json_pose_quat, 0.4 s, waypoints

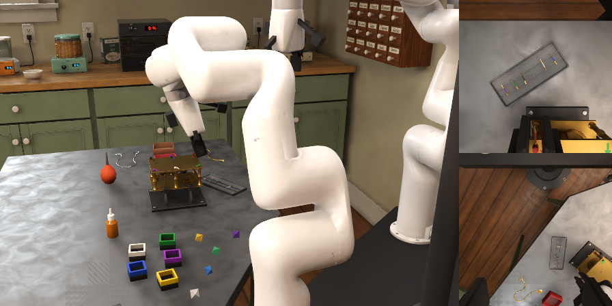R 372 -124 338, 0 0 -100, 0 100 0, 89. L 543 27 130, -17 -23 -96, -81 58 0, 13. Camera -314 905 561, 61 -71 -35, -76 -65 -1
{"right": {"position": [0.372, -0.124, 0.338], "rotation": [0.000, 0.000, -1.000, 0.000], "gripper": 0.089}, "left": {"position": [0.543, 0.027, 0.130], "rotation": [0.128, 0.451, -0.881, 0.067], "gripper": 0.013}}

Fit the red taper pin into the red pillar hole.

{"left": {"position": [0.533, 0.013, 0.128], "rotation": [0.069, 0.451, -0.889, 0.035]}}
